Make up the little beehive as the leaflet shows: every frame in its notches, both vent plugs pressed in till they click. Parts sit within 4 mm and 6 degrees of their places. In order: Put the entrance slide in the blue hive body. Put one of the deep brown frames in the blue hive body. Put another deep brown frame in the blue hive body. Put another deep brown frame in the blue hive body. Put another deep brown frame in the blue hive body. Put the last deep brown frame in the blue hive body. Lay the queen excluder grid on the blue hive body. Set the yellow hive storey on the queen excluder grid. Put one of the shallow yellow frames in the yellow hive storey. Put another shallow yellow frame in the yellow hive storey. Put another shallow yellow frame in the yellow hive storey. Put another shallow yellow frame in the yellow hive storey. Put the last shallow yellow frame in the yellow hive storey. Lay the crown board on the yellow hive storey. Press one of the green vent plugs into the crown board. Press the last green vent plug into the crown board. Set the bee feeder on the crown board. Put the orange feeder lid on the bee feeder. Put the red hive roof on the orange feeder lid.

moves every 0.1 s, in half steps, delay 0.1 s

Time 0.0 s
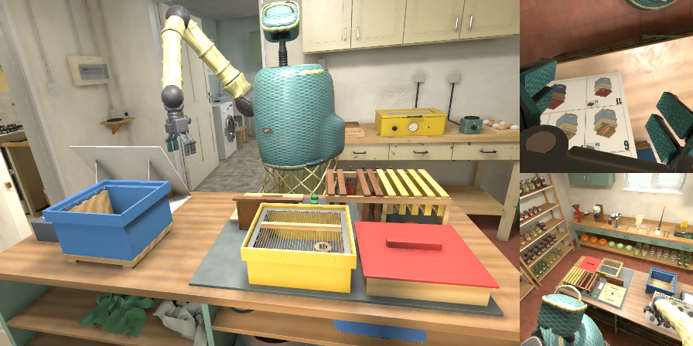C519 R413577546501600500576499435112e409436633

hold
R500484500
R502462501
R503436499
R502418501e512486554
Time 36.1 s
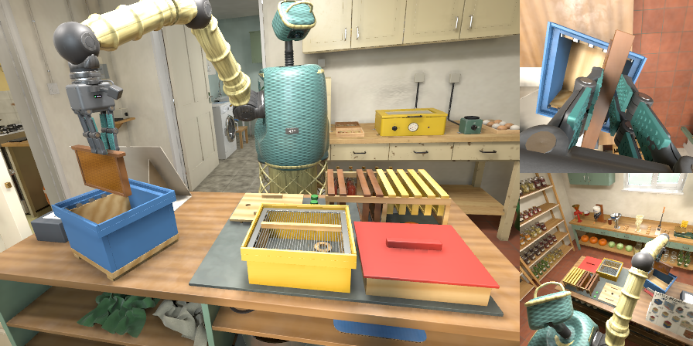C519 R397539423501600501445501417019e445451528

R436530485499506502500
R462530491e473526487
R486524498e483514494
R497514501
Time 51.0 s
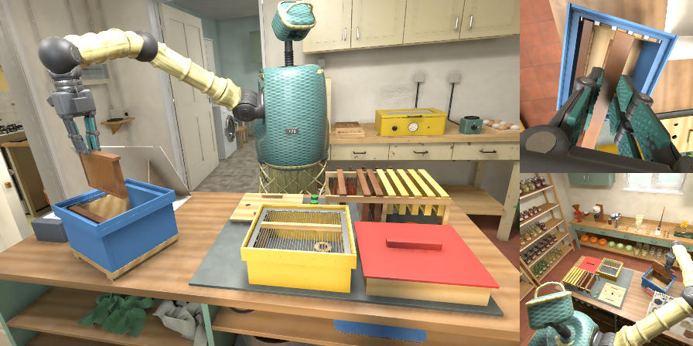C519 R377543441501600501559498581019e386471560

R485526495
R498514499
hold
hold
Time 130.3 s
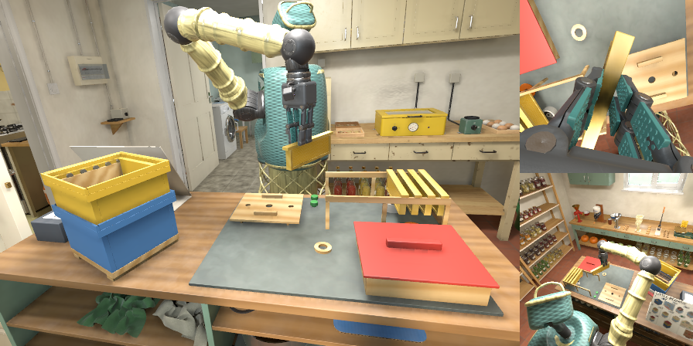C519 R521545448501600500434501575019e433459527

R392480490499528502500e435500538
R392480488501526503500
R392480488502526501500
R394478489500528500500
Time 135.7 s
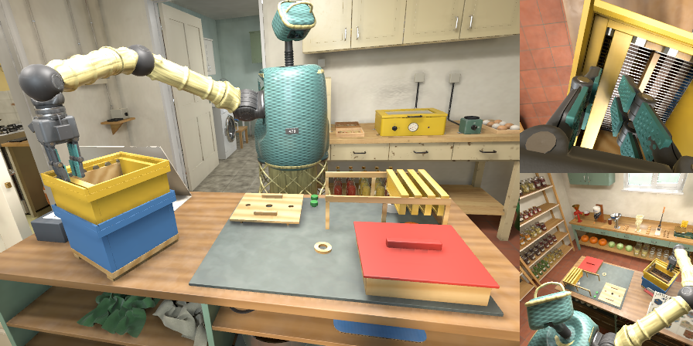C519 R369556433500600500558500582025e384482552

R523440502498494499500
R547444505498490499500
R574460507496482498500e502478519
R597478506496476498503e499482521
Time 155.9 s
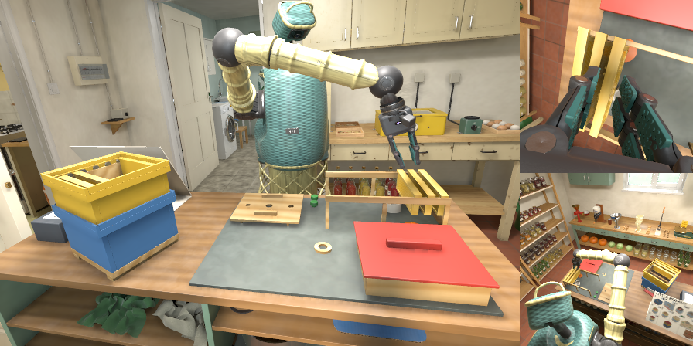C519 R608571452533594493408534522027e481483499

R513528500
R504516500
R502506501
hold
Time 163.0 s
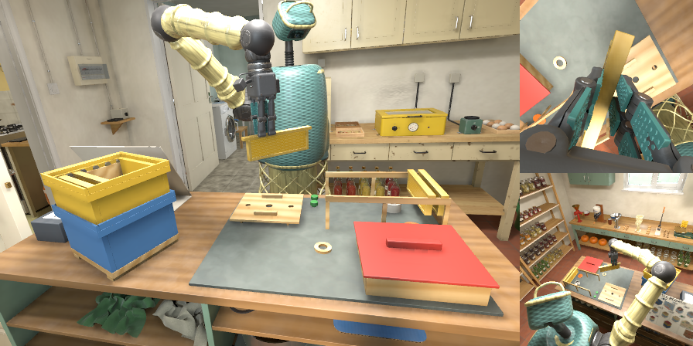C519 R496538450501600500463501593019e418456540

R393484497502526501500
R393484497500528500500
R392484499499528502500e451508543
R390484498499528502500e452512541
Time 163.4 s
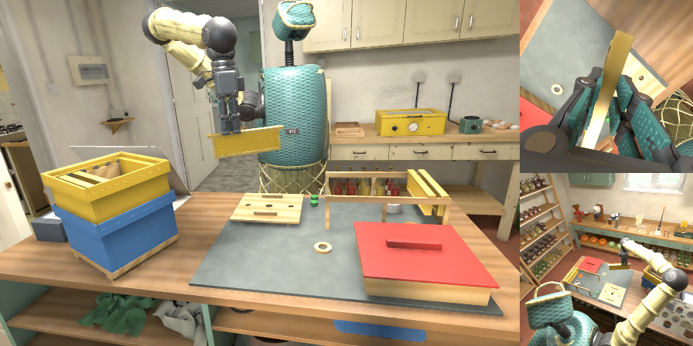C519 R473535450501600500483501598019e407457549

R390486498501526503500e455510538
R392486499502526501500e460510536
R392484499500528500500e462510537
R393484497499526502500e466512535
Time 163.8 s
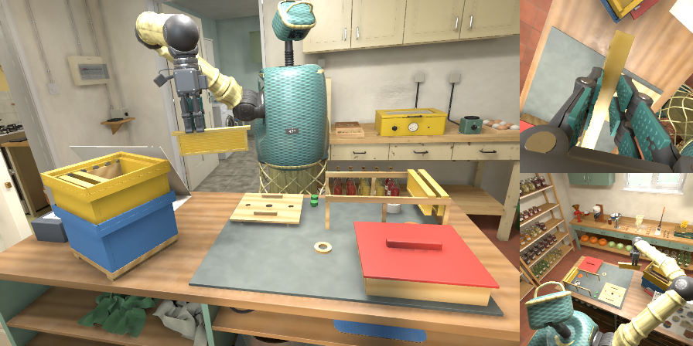C519 R449532449501600500503500600019e397460558

R391484497499526502500e470510530
R393484497501526503500e473512529
R392484499501528503500e475512525
R392484499499528502500e475512524
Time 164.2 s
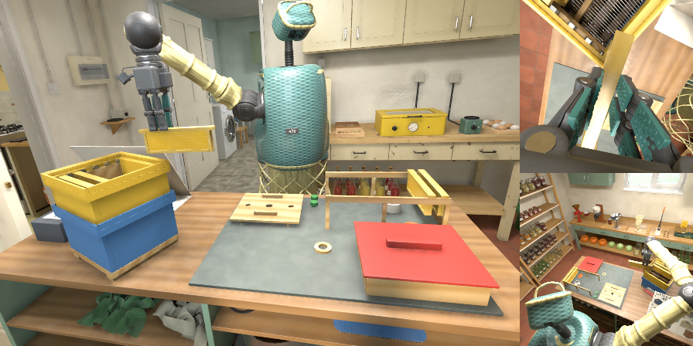C519 R425529449500600500523500597019e391463564

R394484500500526500500e479512521
R392486499500526500500e481512517
R394488498499526502500e482512514
R394494500501526503500e484514510
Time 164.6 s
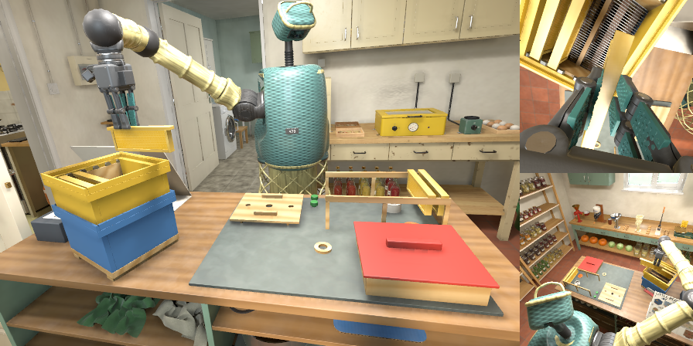C519 R401526448501600499541500591019e386466568

R398502500501526503500e484518506
R414514499499522502500
R434524499499516502500
R462528500499510502500
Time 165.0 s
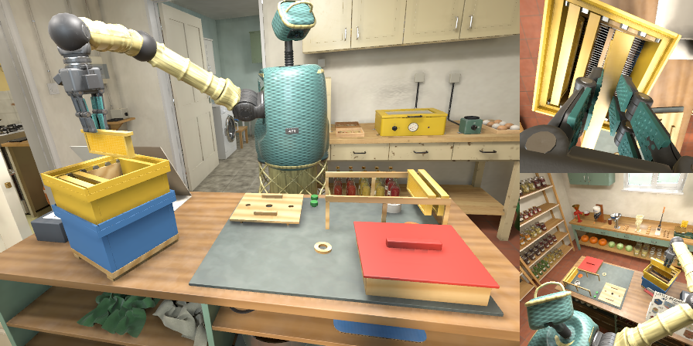C519 R382529448501600500556500583019e383469569

R487526500
R500514500
R502504501500500500500
hold
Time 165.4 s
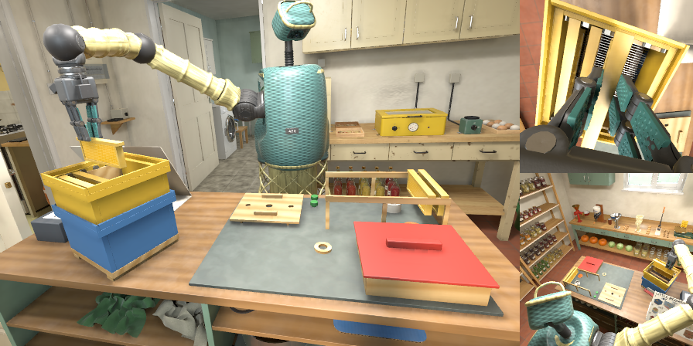C519 R380533448500600499557500582019e382471569

hold
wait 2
R504496500
hold
R504496500
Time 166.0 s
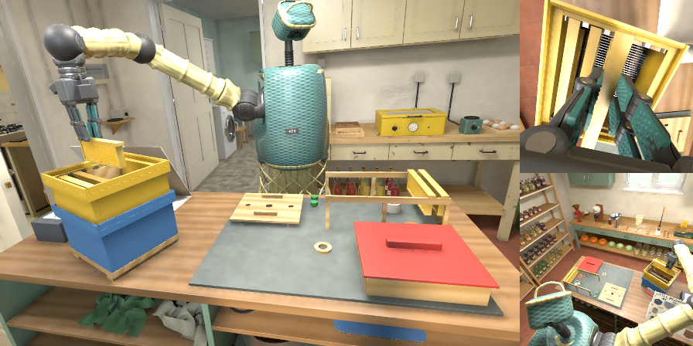C519 R380533448500600499557500582019e382471569

hold
hold
hold
R501510503
R501524503501502498500
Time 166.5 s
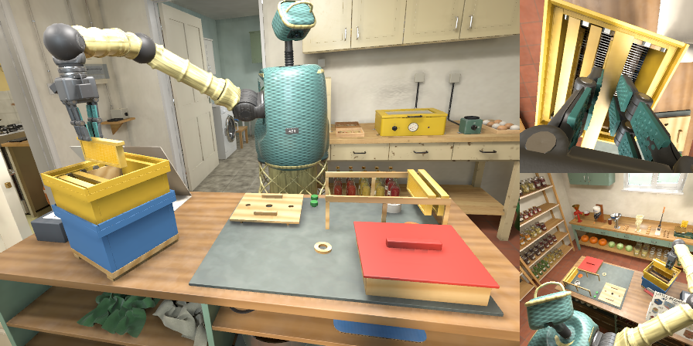C519 R380533448500600499557500582019e382471569

R501544503
R502560501e486524498
R502566501e485526499
R502560501e487522498
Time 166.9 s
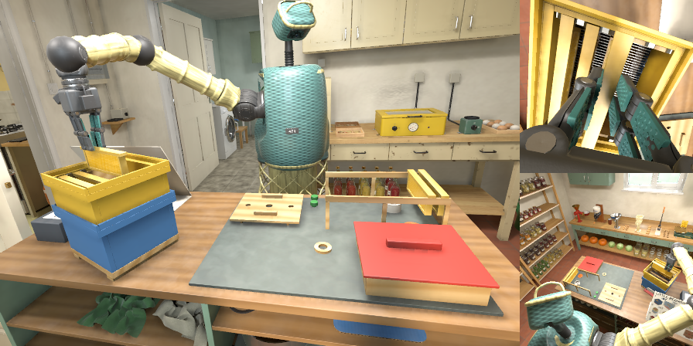C519 R380543448501600500558499582019e379475568

R502548501
R502534501
R502524501
R502518501
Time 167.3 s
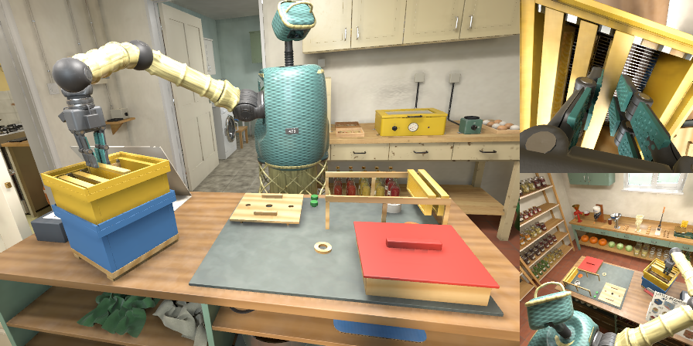C519 R380553448501600500558499581019e378478568

R502516501
R502516501499500502510
R502510501499500502505
R502502501500500500500
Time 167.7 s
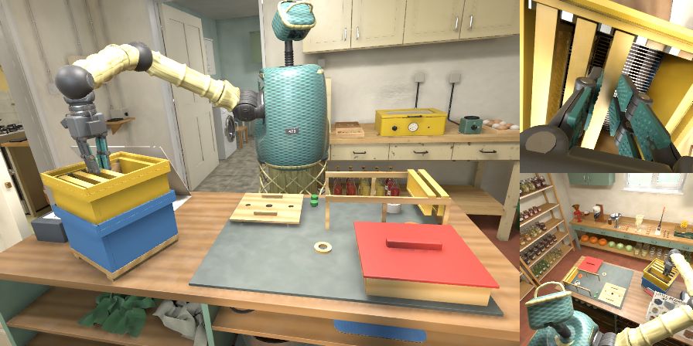C519 R380557448500600500558500582024e378478567

hold
hold
hold
R502476501
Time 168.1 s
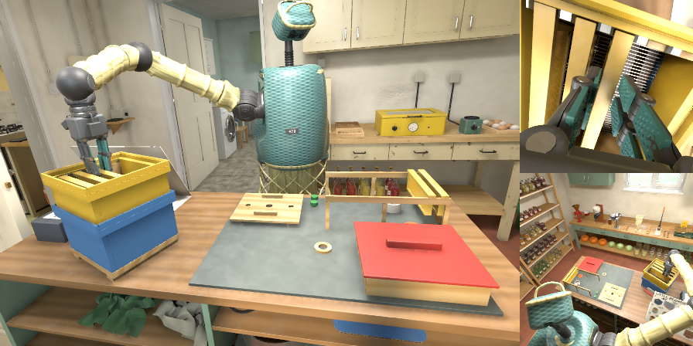C519 R380557448501600500558500582024e378478567

R509452500500498500500
R533442500498492499500e507482508
R562450501496486498500e507482508
R587466499496480500500e509482504
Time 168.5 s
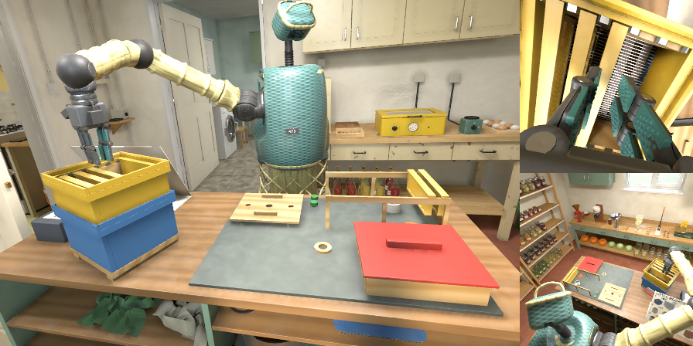C519 R387547448501600498553501585024e379475569

R603482498496476500503e512482499
R612492498495474497500e514484493
R614500499495474496500e514488489
R613504501495474497500e513490486
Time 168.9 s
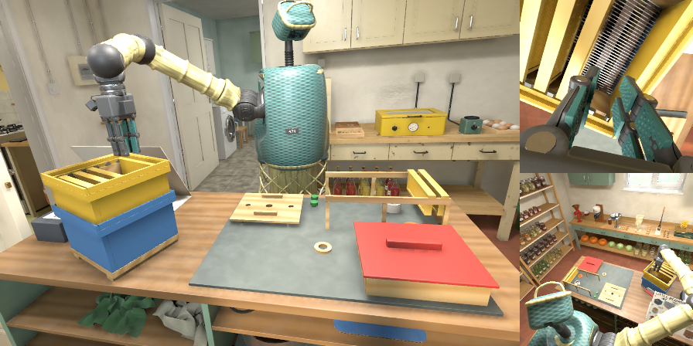C519 R409545448503600495537504593027e382471568

R613508501495474497500e516490481
R614508499495474497500e519490478
R614508499495474496500
R612508498495474496500
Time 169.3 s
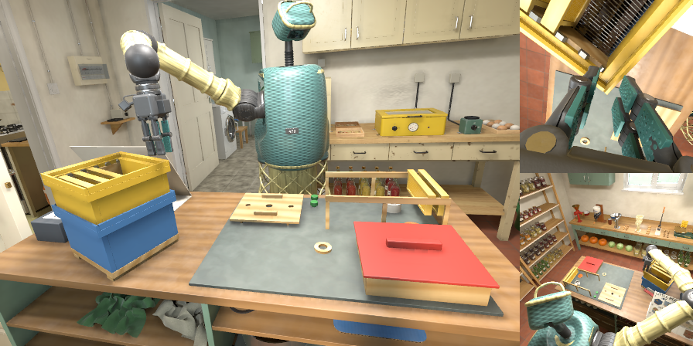C519 R434547448505600492518507598027e387468563

R611508500495474497500
R613508501495472497500e524492467
R615506500495472496500e525496466
R614508499495474496500e531494464
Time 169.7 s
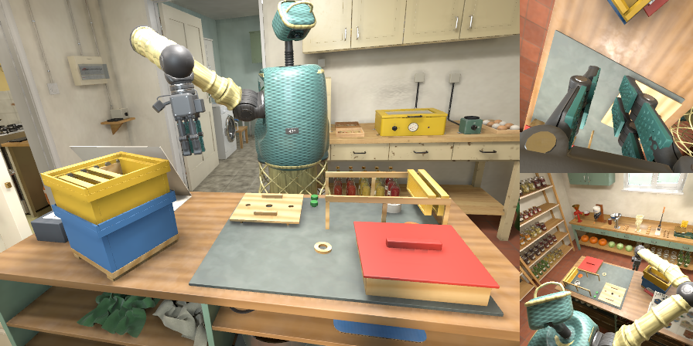C519 R457548449508599490498510599027e393465556

R611508500495474497500e534494461
R611506500495474497500
R613508501495474496500
R613508501494474495500
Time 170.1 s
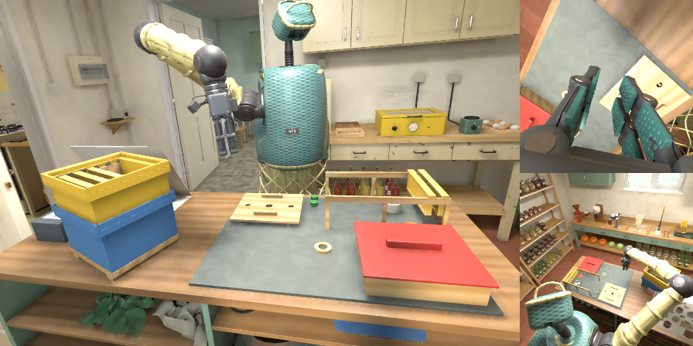C519 R481550449512599488480514597027e402463547

R613508501493474497500e543498456
R613508501495474497500e545502453
R611508500495474497500e549502453
R611508500495474496500
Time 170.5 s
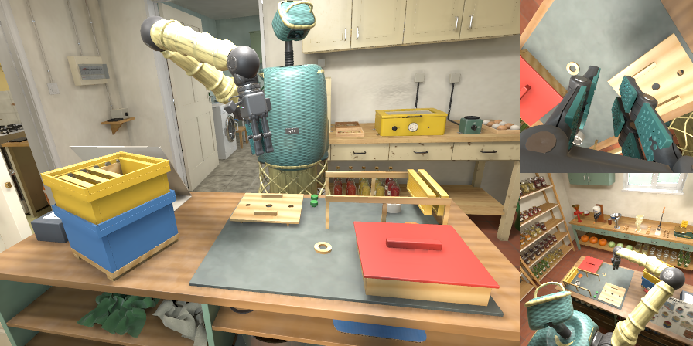C519 R505552449515598487462518591027e413462537

R613506501495474496500
R614506499495474497500
R614508499495472497500e561508452
R615508500495472496500e558514452
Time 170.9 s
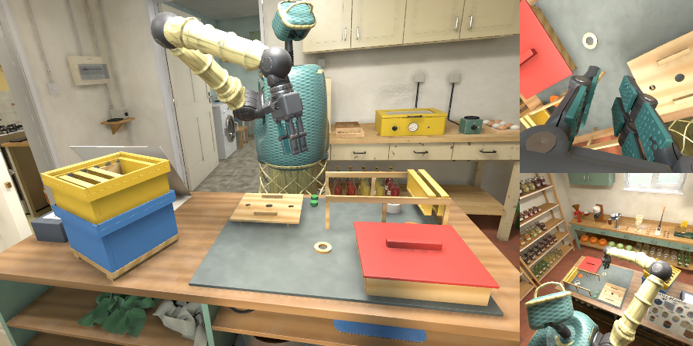C519 R529553450520597487445522580027e426462527

R611508500494474495500e559514455
R610508502493474497500e565512456
R613506501495474497500e569514458
R613508501495474497500e572518457
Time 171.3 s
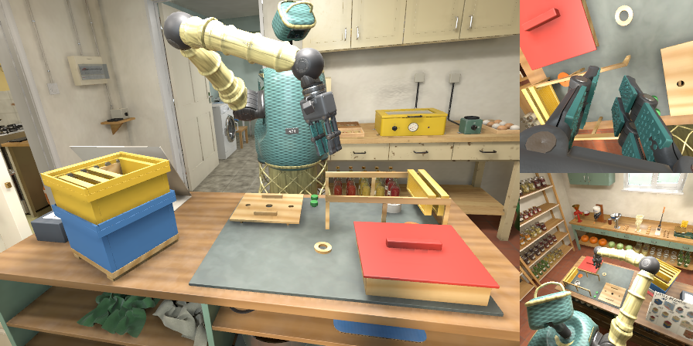C519 R553555450524596488431526567027e441465518

R611508500495474497500e570520460
R610508502495474497500e572522461
R611508500494476495500e575524465
R613510501494474495500e576528466
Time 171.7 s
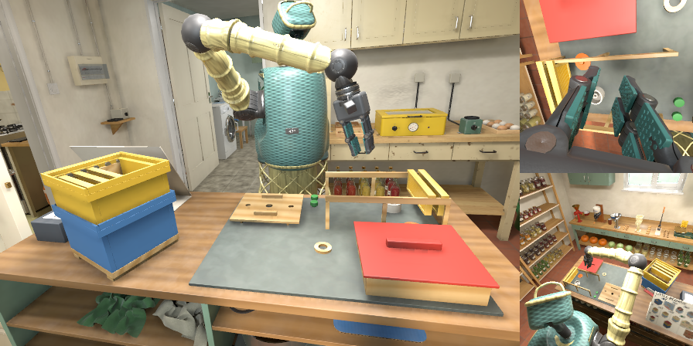C519 R577557450528595489420529552027e457470509

R611512500495474497500e578532466
R611516500495474497500e583536466
R607522498493474497500e581538470
R602532500493476497500e579542474
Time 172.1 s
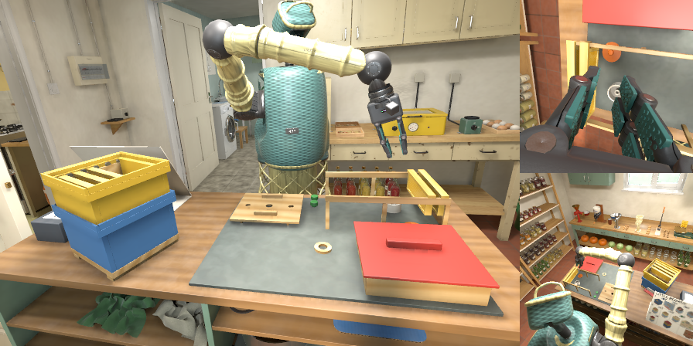C519 R601560451531595492412532534027e475477502

R593540500495478497500e574546475
R573548500496484498500e561544478
R550552497496488498500
R525546499
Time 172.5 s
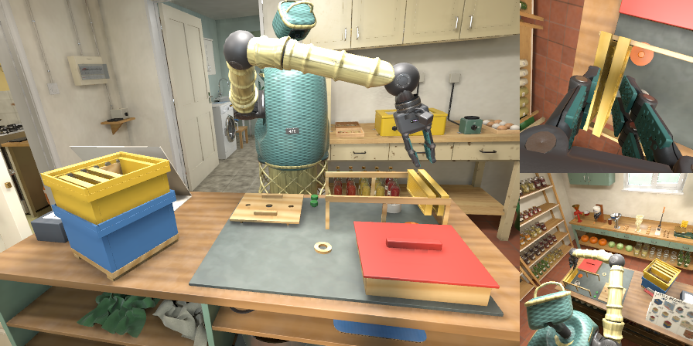C519 R617570451533594494408534521027e489486498

R507534499
R500518500
hold
hold
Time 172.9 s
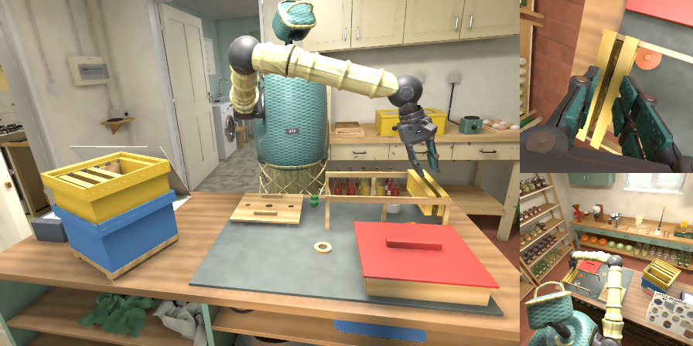C519 R618575451534594493408534520027e491489497

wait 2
R498500499
R496500500
hold
R498500499
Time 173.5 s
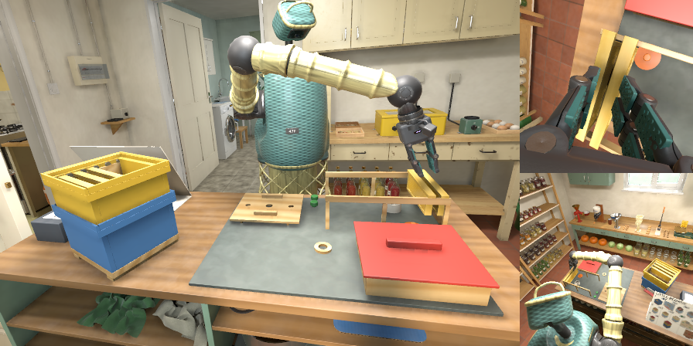C519 R618575451534594493408535520028e490488497

hold
hold
R502520501
R502540501501498498500
R502548501
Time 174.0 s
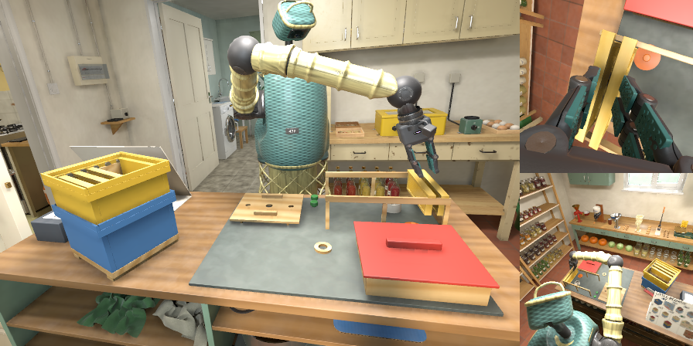C519 R618578451534594493408535520027e491491496

R500542500
R501530503e501518494
R501520503
R500516500
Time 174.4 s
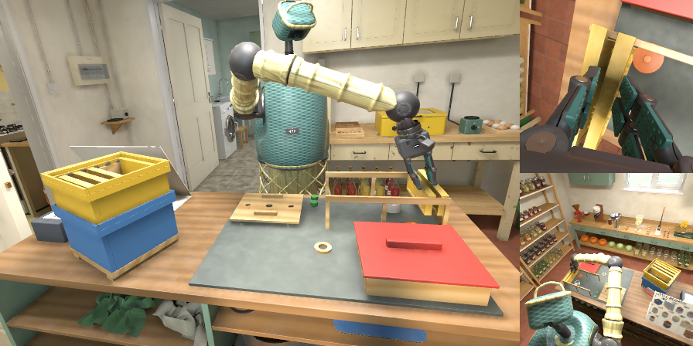C519 R618586451535594494409535520027e491494495

R500512500
R497508501499500502500
R496502500498500504500
R495500502500500504500
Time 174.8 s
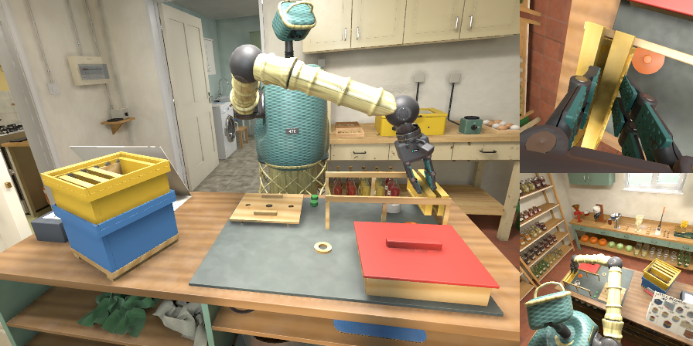C519 R618588451534594493408534520027e492494495

R496498503502500505496
R497498501502500505500
R500498500501500507500
R502498501504500515500
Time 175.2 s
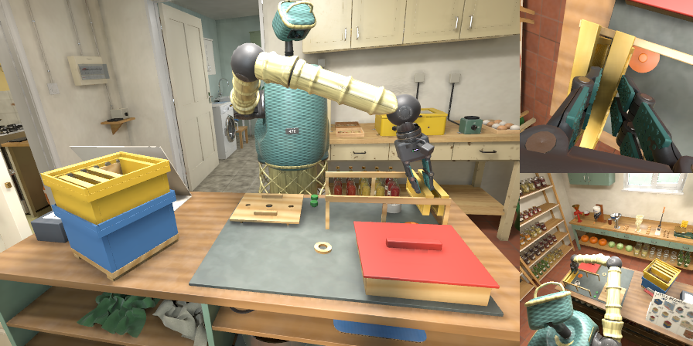C519 R617588451530595494407531520024e494494495

R504498500505500522500
R505498498505500527500
R504498500505500527500
R504498502506500525500
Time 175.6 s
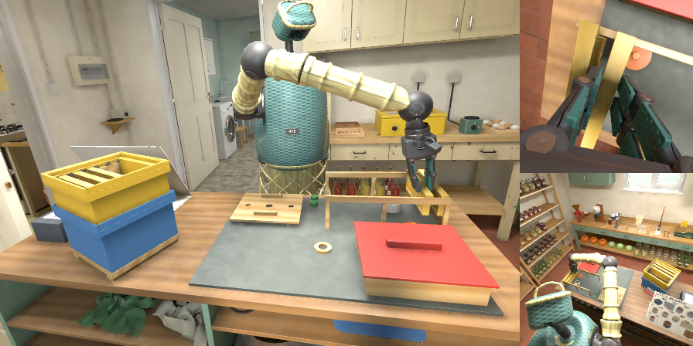C519 R618588451514599498403515521023e505493497

R504498500503500521500
R507498499502500514500
R510498498501500507500
hold
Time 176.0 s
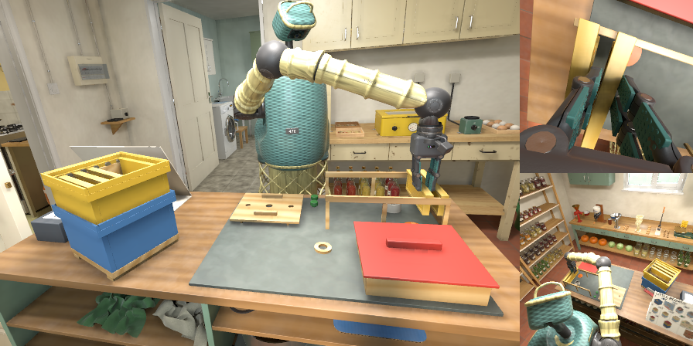C519 R619587450502600500402501521024e514494499

hold
hold
R500498500500500500486
R500500500
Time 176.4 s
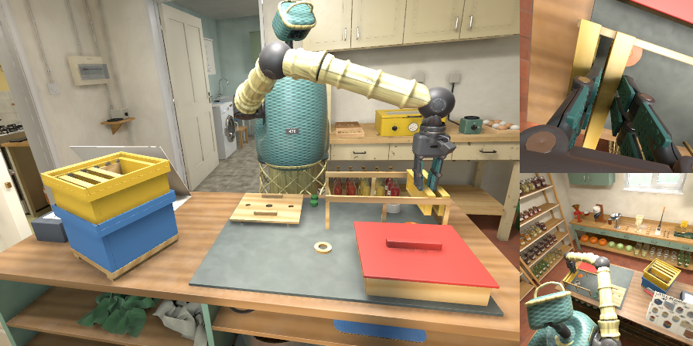C519 R619587450501600500402501521023e515494499

Re495508496
hold
hold
hold
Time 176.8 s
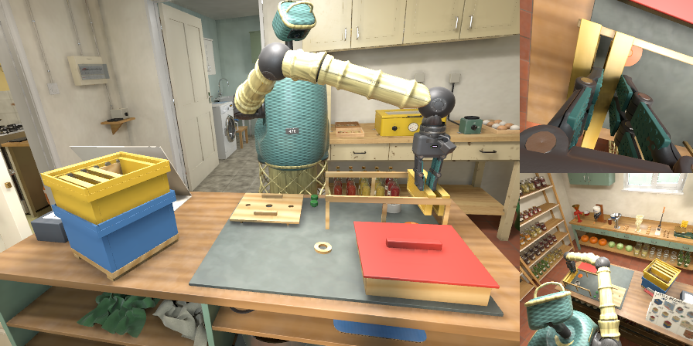C519 R619587450501600500402501520019e514495499

R500478500
R500454500
R500426500
R499410502
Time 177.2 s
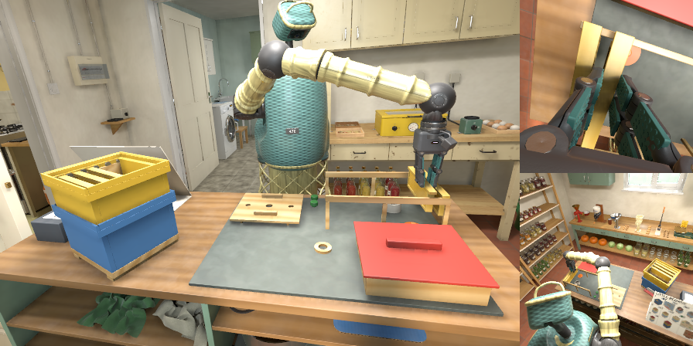C519 R619581450501600500402501521019e513490500

R492410503500502500500e484460515
R479420503500506500500
R448434502502512501500
R419442503502520501500
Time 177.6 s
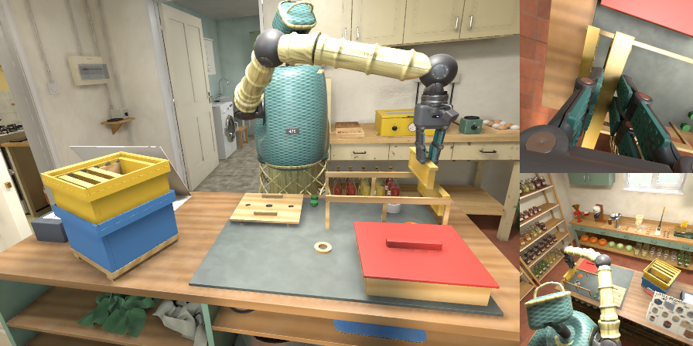C519 R616563451501600500403501523019e507481503

R399456503501524498500e406450511
R392468504501526498500e402458511
R389478505502526501500e405462514
R389480505504528502500e408464520
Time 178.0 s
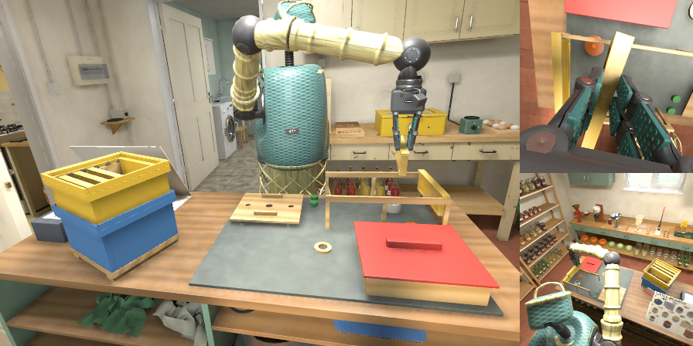C519 R595555451502600499409502540019e487470507

R389482505502528501500e409466523
R387482504502528501500e410468526
R386484503502526501500e411470528
R387482504502526501500e411474533
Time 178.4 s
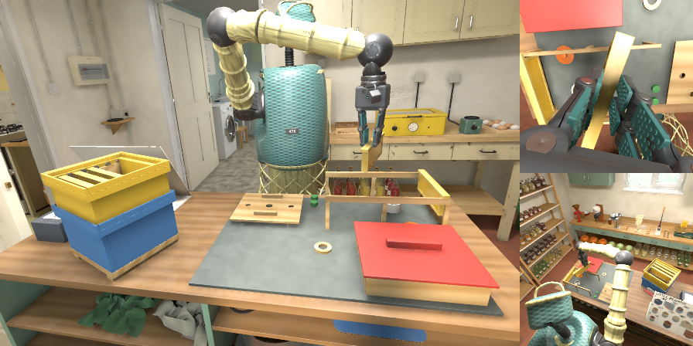C519 R571551452502600500419501558019e467463512

R390484503501528503500e417478535
R390482503501528503500e418480536
R390484503502526501500
R388482502500526500500
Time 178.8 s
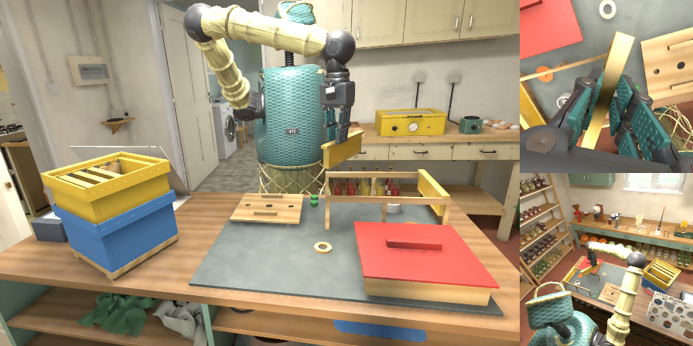C519 R547547452501600500432501573019e448458520

R390484503502528501500
R392482504502528501500e426490544
R392482504501526503500e426494544
R388482502501526503500
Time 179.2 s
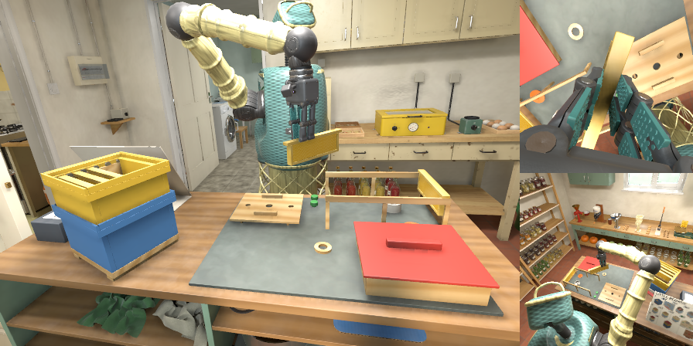C519 R523544453501600500448501585019e432456530

R390482503500526500500
R392482504500526500500
R389482505501528503500e436502549
R390482503501528503500
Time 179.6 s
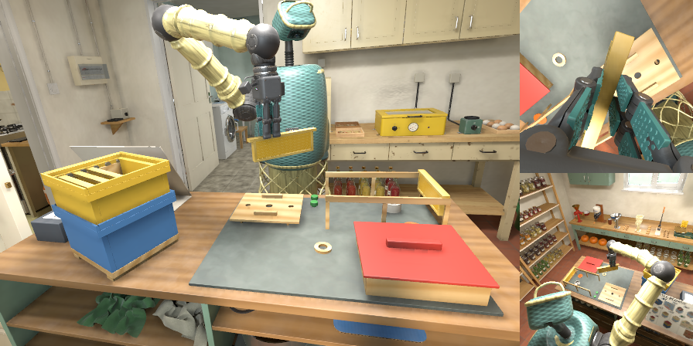C519 R499540453501600500465501594019e417455541

R391484501502526501500
R392482504500526500500
R392482504499528502500e448508548
R392482504499526502500e450512545
